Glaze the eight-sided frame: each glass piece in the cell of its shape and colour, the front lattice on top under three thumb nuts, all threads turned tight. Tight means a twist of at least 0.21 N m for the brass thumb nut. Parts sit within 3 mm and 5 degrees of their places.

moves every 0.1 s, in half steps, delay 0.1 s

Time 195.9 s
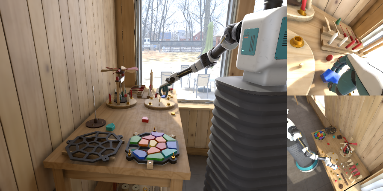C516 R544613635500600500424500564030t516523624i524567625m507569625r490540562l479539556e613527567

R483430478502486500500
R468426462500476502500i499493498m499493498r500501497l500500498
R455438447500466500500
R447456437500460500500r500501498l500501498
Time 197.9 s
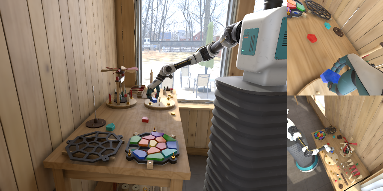C516 R517598560500600501413500450030t516523624i523567625m506568625r490542556l478541551e612524568

R482500389500458500500t500514497r500501500
R482500389500458500500
R482500389500458500500
R482502389500458500500
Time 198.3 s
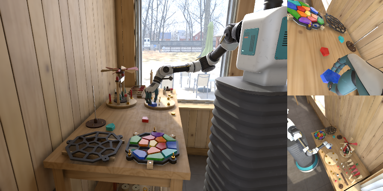C516 R513599539500600500431500428030t516523624i523567625m506568625r490543556l478541551e606541556

R484500390500458500500
R484500388500458500500
R484500390500458500500
R482502389500458500500
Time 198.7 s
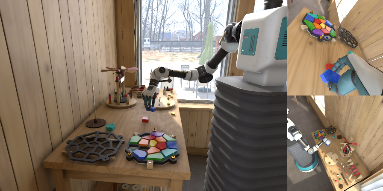C516 R510600521499600501450500413030t516523624i523567625m506568625r490543556l478541551e600551543

R482502389500456498500
R482500389500456498500
R484500390500458500500
R484500392500458500500
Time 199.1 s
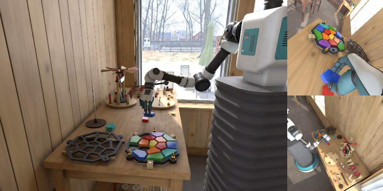C516 R506601498500600500480500402030t516523624i523567625m506568625r490543556l478541551e585560517

R484500390500458500500
R484498390500458500500
R484500390500458500500
R485502396500460500500
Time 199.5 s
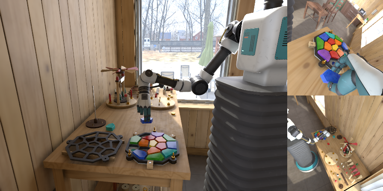C516 R503602480500600500504500400030t516523624i523567625m506568625r490543556l478541551e577558501

R487504405500464500500
R492510426500472500500
R497516452500480502500
R499516475t499514497
